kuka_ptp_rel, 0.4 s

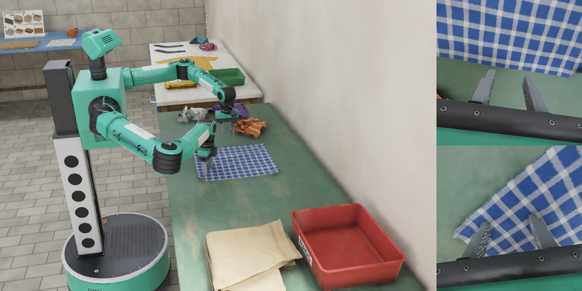R joints 79 55 -90 118 -100 86 -88, 499 -252 14, 0 -2 -100, 49 87 -2, 61. L joints 94 9 -98 77 95 -84 -24, 633 -40 83, 0 0 -100, -100 1 0, 44. Torso joints 547. Base. Camera 289 -1908 968, 14 88 -45, 98 -17 -3

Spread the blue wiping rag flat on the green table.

R: PTP_REL {A1 -0.20, A2 1.79, A3 0.11, A4 0.85, A5 0.24, A6 -0.20, A7 -1.08}
R: GRIP(85.3)
